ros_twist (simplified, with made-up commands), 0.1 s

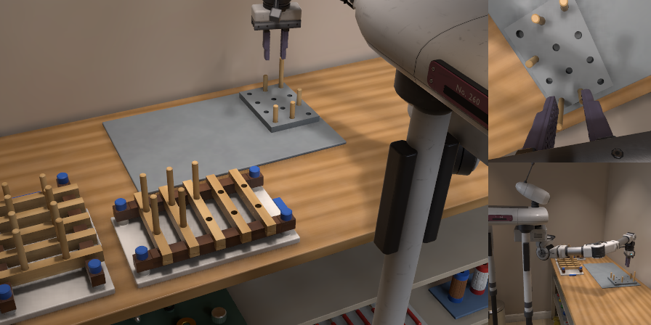R 875 0 148, 0 1 -100, 24 97 1, 29. Base. Camera -469 652 855, 76 -32 -57, -39 -92 0

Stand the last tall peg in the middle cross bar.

twist: {linear: {x: 0.121, y: -0.114, z: -0.035}, angular: {x: 0.00, y: 0.03, z: -0.06}}
gripper: {position: 0.029}
cmd_vel: {linear: {x: 0.000, y: 0.000}, angular: {z: 0.00}}
